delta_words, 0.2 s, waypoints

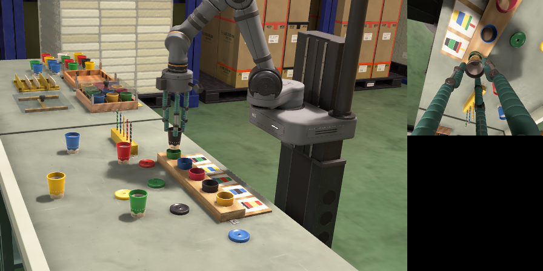R -62 576 1639, 0 100 0, 11 0 -99, 46. Base. Camera 706, 2 34 94, 100 -6 0

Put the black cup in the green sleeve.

R down 11 close 1 B500500500
